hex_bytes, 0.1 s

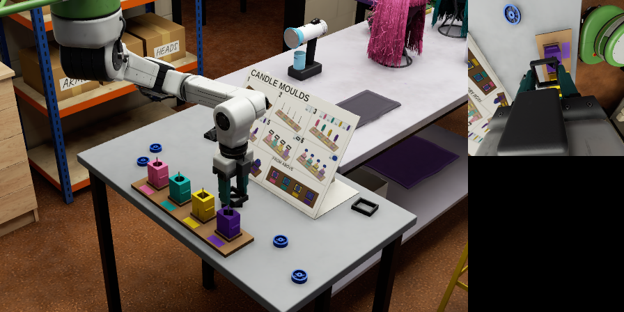R 2 952 1302, 0 100 0, -72 1 -69, 48. Base. Camera 1944, 0 54 84, 100 0 0

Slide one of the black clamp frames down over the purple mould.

7FB827854800800800996800800800
